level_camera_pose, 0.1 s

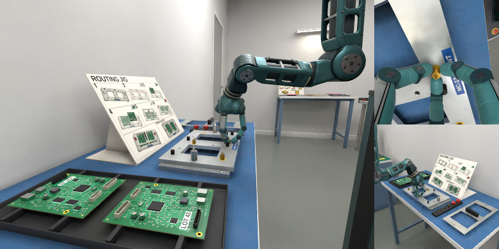R 142 191 648, 0 100 0, 37 0 -93, 13, tips 0 -15 152, 13 7 152, -12 7 152. Base. Camera 232, 0 21 98, 100 2 0
R536548412500600500537500407013t500500500i500500500m500500500 B500500500

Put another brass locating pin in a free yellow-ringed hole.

R536548412500600500537500407024t500496500i504503500m492504500
